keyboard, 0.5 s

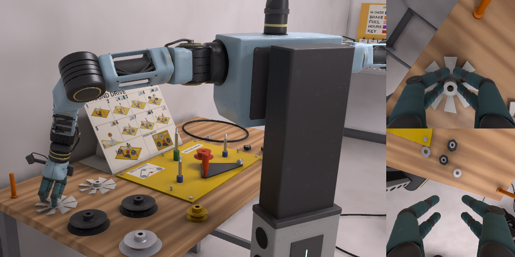R 448 442 1566, 0 100 0, 29 0 96, 39, tips 19 -28 131, 19 28 131, -19 28 131, -19 -28 131. L -419 583 1114, -26 97 -1, -2 0 100, 5, tips 19 12 128, 19 -9 127, -19 -19 130, -19 19 130. Base. Camera 608, 1 30 95, 100 -2 0

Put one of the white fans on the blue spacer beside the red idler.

L> z16 thumb 0 17 8 index 0 -25 13 middle 0 -25 13 ring 0 25 13
